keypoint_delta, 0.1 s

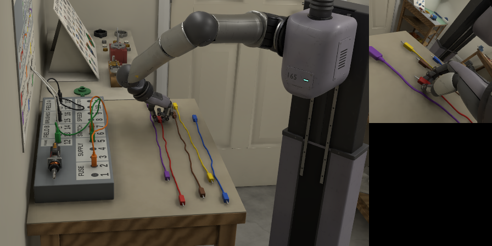R -39 806 1746, 1 97 25, 98 -5 17, 8, tips 12 28 105, 20 48 106, 6 49 105, -8 34 50. Base. Camera 1700, 2 42 91, 100 -5 0

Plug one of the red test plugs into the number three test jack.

R500481500506500498491501495t503521492i497488496m499491496r500500498 B500500500
